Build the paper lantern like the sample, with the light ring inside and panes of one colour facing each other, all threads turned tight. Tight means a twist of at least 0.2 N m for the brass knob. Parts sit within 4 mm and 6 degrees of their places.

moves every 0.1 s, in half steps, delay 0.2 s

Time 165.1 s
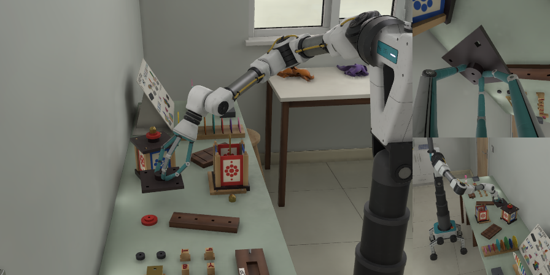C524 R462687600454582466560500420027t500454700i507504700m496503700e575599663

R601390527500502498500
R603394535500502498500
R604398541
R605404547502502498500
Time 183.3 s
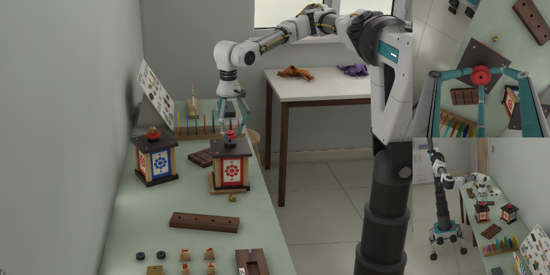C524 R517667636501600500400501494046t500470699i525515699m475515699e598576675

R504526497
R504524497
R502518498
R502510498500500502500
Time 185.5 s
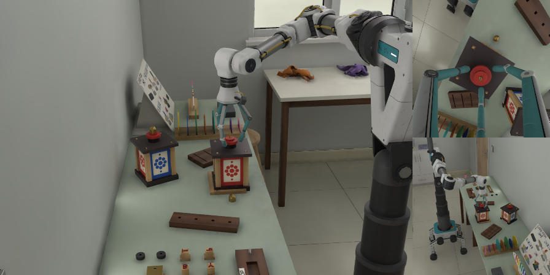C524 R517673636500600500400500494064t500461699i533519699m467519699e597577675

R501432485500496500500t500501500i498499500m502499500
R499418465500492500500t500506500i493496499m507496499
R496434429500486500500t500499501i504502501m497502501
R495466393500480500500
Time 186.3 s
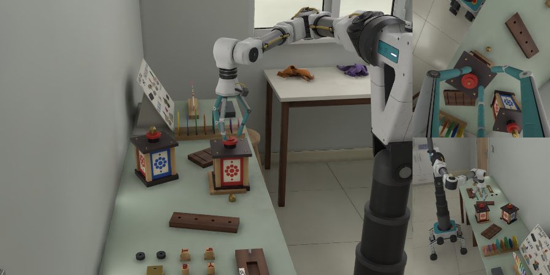C524 R516663620500600500401500483056t500465699i530517699m470517699e591579673

R506608407500462500500
R510624435500460500500
R513630473500462500500
R515626501498466500500
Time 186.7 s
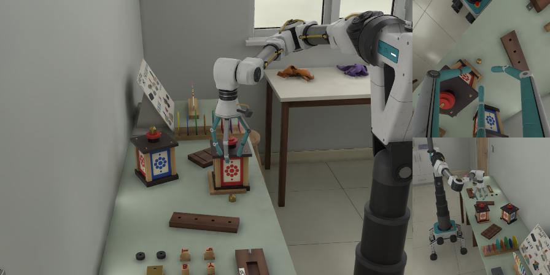C524 R515673604500600500406501467056t500465699i530517699m470517699e579588668

R514610522498474502500
R514592530498480502500
R511568524e513508504
R505546517
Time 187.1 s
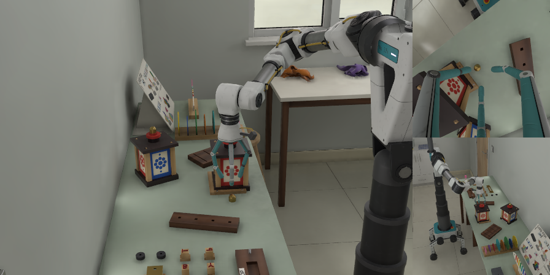C524 R517695602501600500414501449056t500465699i530517699m470517699e577596665

R504526509
hold
hold
hold
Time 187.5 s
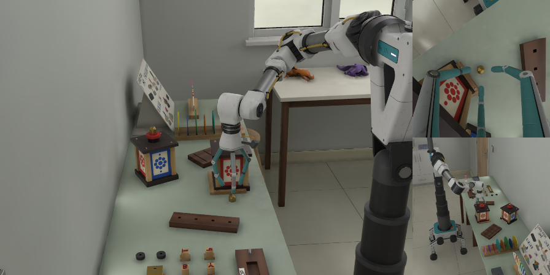C524 R517703605500600500416500446056t500465699i530517699m470517699e578597665

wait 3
R502510498t500505500i496498500m504498500
R501522496502498500500m508495500
R503536495t500505500i496498500m504498500
R501542496t500505500i496498500m503498500
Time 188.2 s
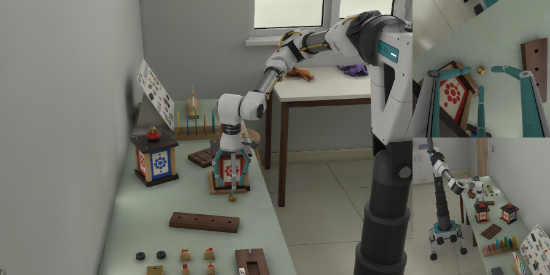C524 R518704605500600500416500446055t500466699i530517699m471517699e578597665

R502542498i496498500m502499500
R504538497500500502500t500501500i499499500m501499500
R502532498t500509498i489493497m512493497
R502524498t500501500i499499500m501500500
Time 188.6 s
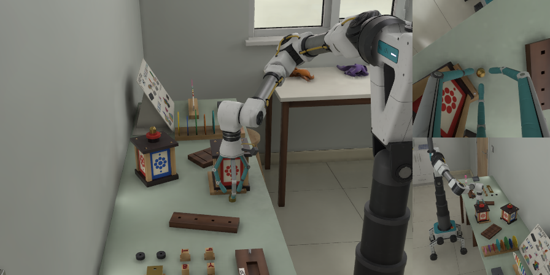C524 R518710605501600500417501445041t500474699i524514699m477513699e577600664

Rt500507498i492495498m507496498
R504506499t500496501i504503502m494503502
hold
Rm495503502
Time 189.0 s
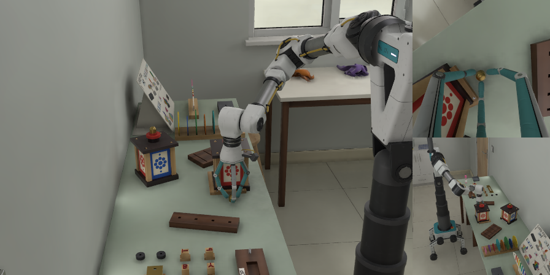C524 R518715605500600500416500445030t500478698i519510698m482510698e577602663

R502498498
hold
Rt500502500i497498500m503498500
Rt500508500i495497500m505497500
Rt500504500
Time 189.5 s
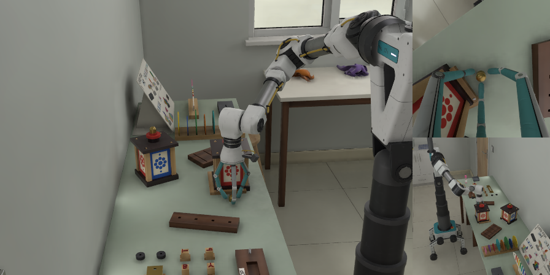C524 R518715605500600500416500445037t500475699i522513700m478513700e577603663

Rt500504500i495497500m505497500
Rt500501500i498499499m502499499
Rt500506498i493496497m507496497
Rt500511497i488493495m513493495
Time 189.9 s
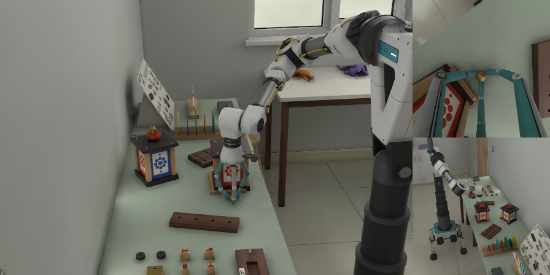C524 R518715605500600500416500445024t500481699i515509700m484509700e577603663

Rt500510497m512493496
Rt500511497i487492496m513492496
Rt500510497
hold
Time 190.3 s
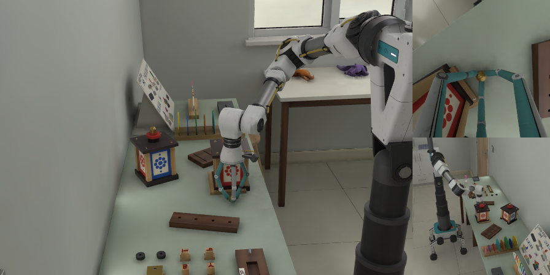C524 R518715605500600500416500445020t500483699i514509698m486509699e577603663

hold
R502482498
R501464496500498500500
R501442485500490500500
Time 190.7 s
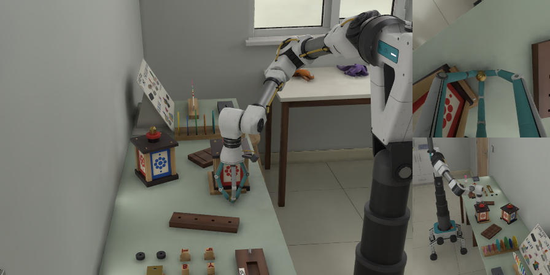C524 R518715605500600500416500445019t500483699i513508699m486509699e577603663

R505426473500478500500
R506412458500468500500t500511497i487491495m513491495
R505404452500458500500t500513496i485490494m515490494
R505400454500454500500t500514496i483488493m518489493
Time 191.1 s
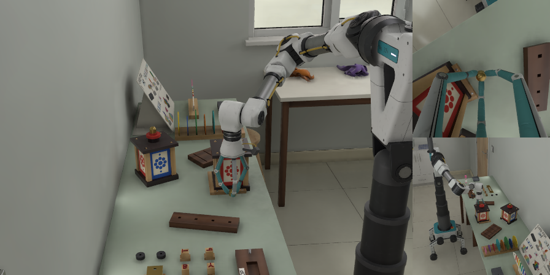C524 R518707603500600500420500440019t500483699i513508699m486509699e577600664

R504400460500450500500t500515495i482488492m519488492e487464505
R504400469502450500500
R504402477502450500500m518488492
R506404487500450498500
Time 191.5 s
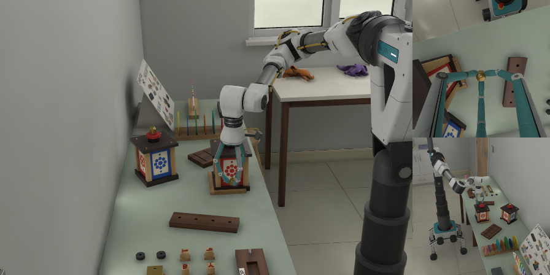C524 R518692596499600500437499422019t500483699i513508699m486508699e575596664

R505404495500450498500
R504404507500450498500
R503404516500450500500
R501406526500450500500
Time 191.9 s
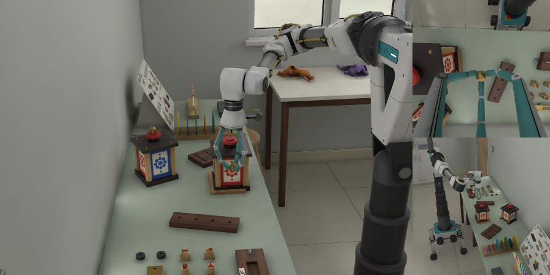C524 R518677594499600500460500408019t500483699i513508699m486508699e574591665

R503406534500450500500
R502408542500450500500
R502410551500450500500
R502414561502450500500i483487492
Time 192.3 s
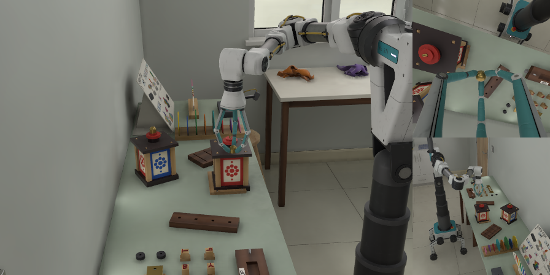C524 R518663599499600500486500401019t500483699i513508699m486508699e577584668

R499418569502450500500
R500426582502450500500
R499434588500450500500
R499448600500450500500
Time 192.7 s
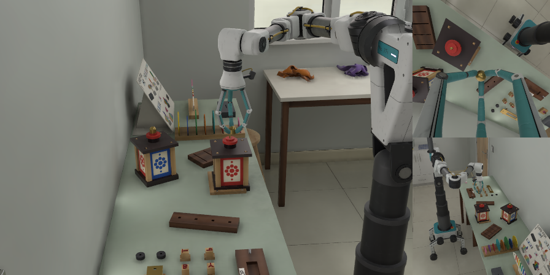C524 R518650609499600500513500401019t500483699i513508699m486508699e584578671

R500466604500450500500
R500498602500454500500
R500530592502460500500
R499552569502470500500
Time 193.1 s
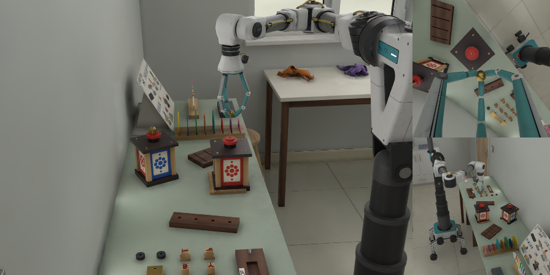C524 R518643622500600499536500407019t500483699i513508699m486508699e594573674

R501560545502480500500
R501552524502488502500
R502540510t500513496i486489494m514490494
R503524504t500510497i489491496m511492496
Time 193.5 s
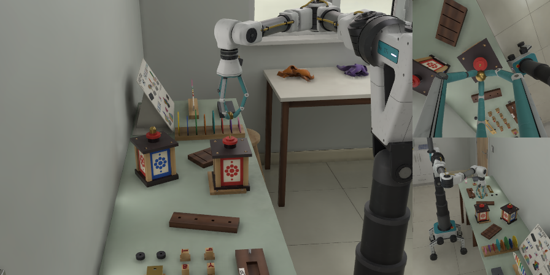C524 R517650635500600499553499415019t500483699i513508699m486508699e600572676

hold
Rt500511497i488490495m512491495
Rt500513496i486489494m514489494
Rt500515495i483488492m516488493
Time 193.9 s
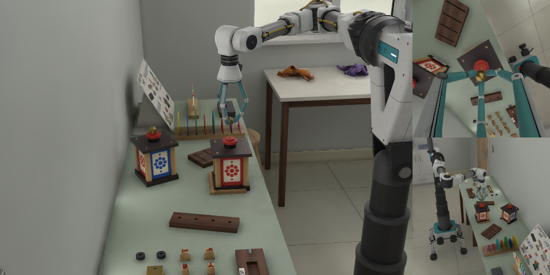C524 R517655636500600500555500416019t500483699i513508699m486508699e600573676

Rt500516495i483487492m517488493
hold
hold
R503512495
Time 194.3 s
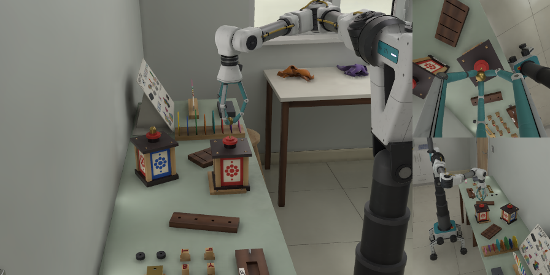C524 R517655636499600500555500416019t500483699i513507698m486508699e600573676

R503528495
R503544495
R504548497
R504542497
R504532497
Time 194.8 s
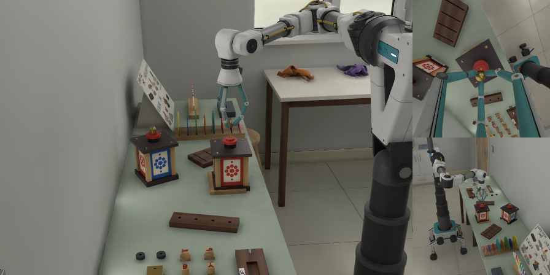C524 R517658636500600500555500416019t500483699i513507698m486508699e600573676

R502522498
R504518497
R502516498
R502512498
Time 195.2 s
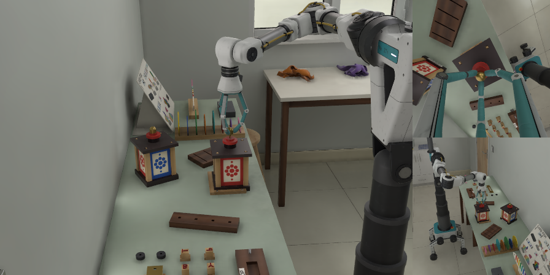C524 R518665636500600500555500416019t500483699i513507698m486508699e599574675

R502508498
hold
hold
hold
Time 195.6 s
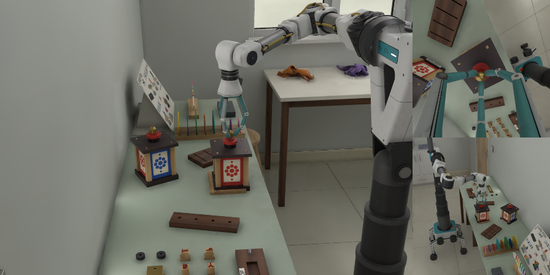C524 R517667636500600500555500416019t500483699i513507698m486508699e599575675

hold
R502496498500544500500t500514496i486488494m515489494
R502496498500586500500t500513496i487489495m514490495
R502496498500622500500t500512496i488490495m512490495
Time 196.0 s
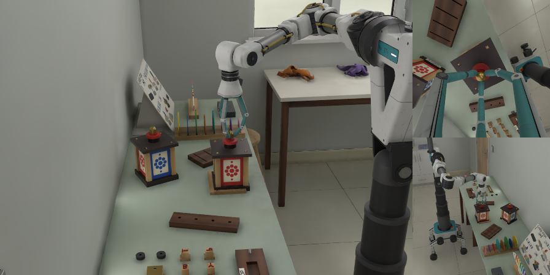C524 R518668636499600500554500416019t500483699i513507699m486508699e599575675

R504496497500638500500t500511496i488491495m510491495
R504496497500644500500t500510497i489492496m509491496
R504496497500646500500i490493496m509492496
R504496497500646500500t500513496i488491495m512490495
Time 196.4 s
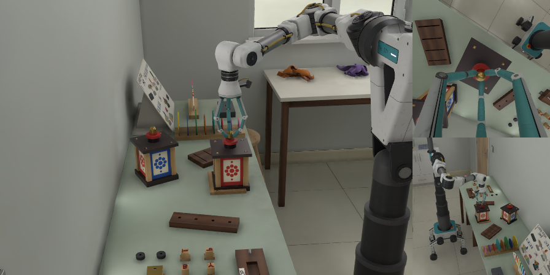C524 R517668636500600500496500400019t500482699i514507699m486508699e598575675

R504496497500646502500
R504496497502646502500
R504496497502646502500t500512496
R503496495500646502500
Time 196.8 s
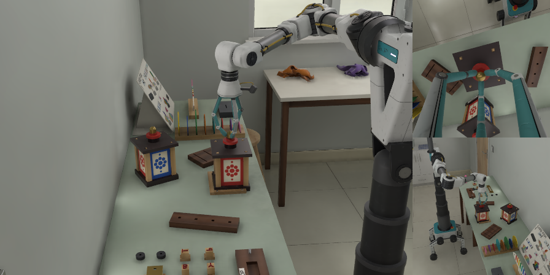C524 R517668636500600501427500432019t500483699i514507699m486508699e598575675

R503496495500646502500
R503496495500648502500
R502496498500648502500t500513496i487491494m513489494
R502496498500648502500e500494502
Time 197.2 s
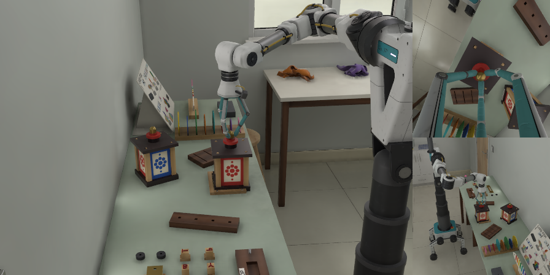C524 R518668636500600502400500503019t500483699i514507699m486508699e598576675

R501496496500646502500t500514496i486490494
R501496496500646502500m514488494
R501496496500646502500i486489494
R501496496500646502500
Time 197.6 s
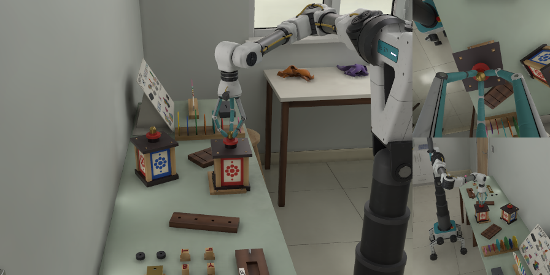C524 R518668636500600502432499573019t500483699i513507699m486508699e598576675

R502496498500646502500
R501496496500646502500t500513496i487490494m513489494
R501496496500640502500
R501496496500604502500
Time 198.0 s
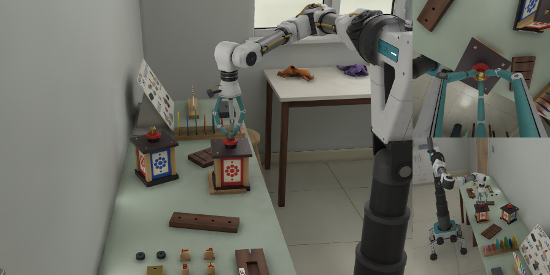C524 R518668636501600501503499600019t500483699i513507699m486508699e598576675

hold
hold
R502496498500510500500
hold
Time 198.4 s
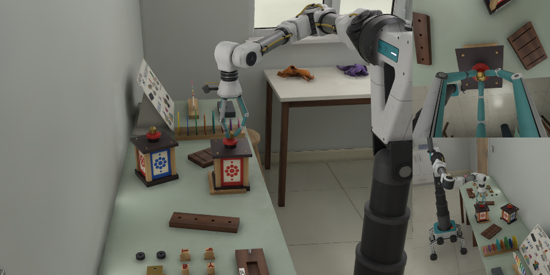C524 R518668636501600501552499585019t500483699i513507699m486508699e598576675

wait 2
Rt500510497i490492496m510491496
Rt500503499i496497499m504497499
Rt500499500i501500500m499500500
Ri501500500m499500500
Rt500498500i501500500m498500500
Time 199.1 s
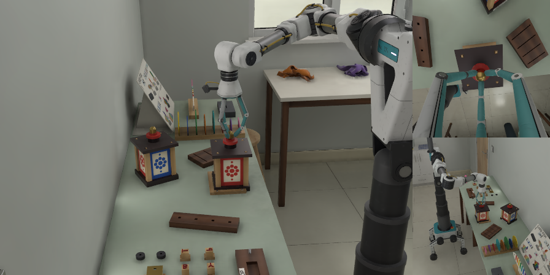C524 R518668636501600501556499583020t500483699i514508699m486508699e598576675

Rt500497500i501500499m498501499
Rt500498500i501500499
Ri501500499
hold
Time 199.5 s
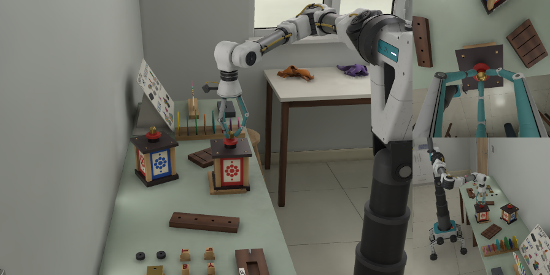C524 R518667636501600501556499583025t500481699i516510699m483509699e598576675

hold
R502498498500492500500
R502498498500454500500
R502498498500410500500
R504498497500374500500
